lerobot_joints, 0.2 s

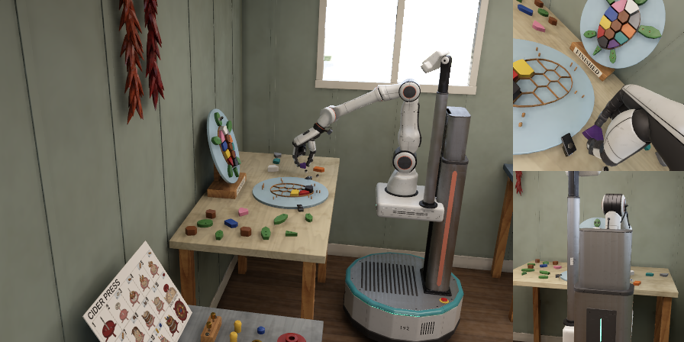R joints 4 -4 122 10 33 -39, 579 17 87, 0 -2 -100, 98 22 -1, 14, tips 21 42 176, 21 91 178, 10 64 89, -14 61 80, -31 59 73. Torso joints 377. Base. Camera 314 2678 1032, 18 -92 -35, -98 -19 1
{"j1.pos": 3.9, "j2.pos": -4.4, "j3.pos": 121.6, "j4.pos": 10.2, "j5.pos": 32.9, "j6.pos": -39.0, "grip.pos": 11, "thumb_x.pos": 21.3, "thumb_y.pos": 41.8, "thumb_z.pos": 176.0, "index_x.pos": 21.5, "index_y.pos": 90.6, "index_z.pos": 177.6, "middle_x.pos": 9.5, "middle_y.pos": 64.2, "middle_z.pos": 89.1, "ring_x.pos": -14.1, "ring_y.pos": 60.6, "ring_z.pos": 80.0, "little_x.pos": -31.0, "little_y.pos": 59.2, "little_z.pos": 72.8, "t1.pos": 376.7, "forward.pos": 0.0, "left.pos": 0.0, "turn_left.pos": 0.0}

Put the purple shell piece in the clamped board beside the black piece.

{"j1.pos": 0.6, "j2.pos": -3.2, "j3.pos": 120.6, "j4.pos": 21.4, "j5.pos": 38.8, "j6.pos": -60.4, "grip.pos": 0, "thumb_x.pos": 22.5, "thumb_y.pos": 57.0, "thumb_z.pos": 172.0, "index_x.pos": 24.0, "index_y.pos": 74.5, "index_z.pos": 172.8, "middle_x.pos": 9.5, "middle_y.pos": 64.2, "middle_z.pos": 89.1, "ring_x.pos": -14.8, "ring_y.pos": 60.3, "ring_z.pos": 80.4, "little_x.pos": -29.9, "little_y.pos": 58.7, "little_z.pos": 73.3, "t1.pos": 376.7, "forward.pos": 0.0, "left.pos": 0.2, "turn_left.pos": 0.0}
